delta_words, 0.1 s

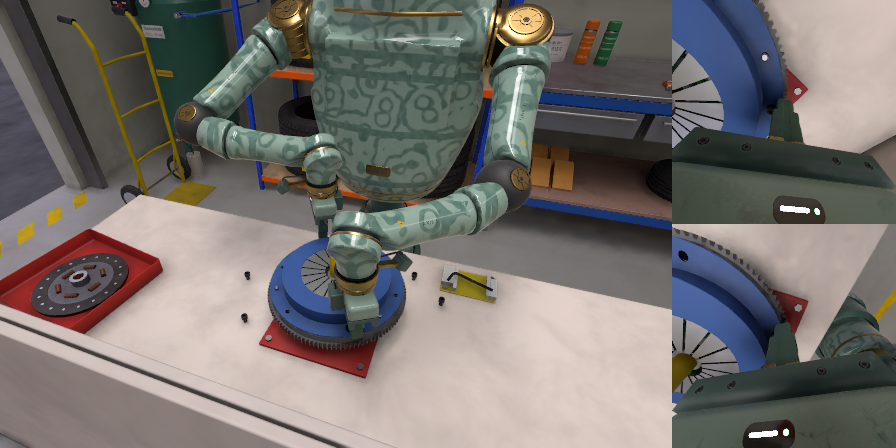R -36 559 697, -1 100 1, -18 -1 98, 0. L 31 558 422, 2 100 -2, 17 -2 -99, 0. Base. Camera 642, -1 60 80, 100 1 0

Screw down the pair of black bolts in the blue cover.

R right 21 away 1 tipnear 1 tipright 1 L left 23 near 1 tipaway 1 tipleft 1 B500500500
